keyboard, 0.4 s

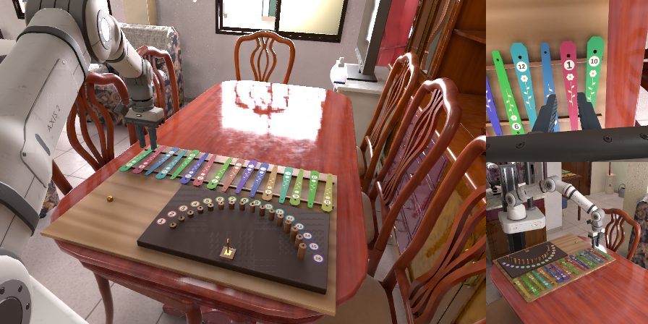R -287 433 825, 0 100 -1, -96 0 27, 28. Base. Camera 513, 2 51 86, 100 -3 0

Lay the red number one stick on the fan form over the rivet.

> a5 f5 w6
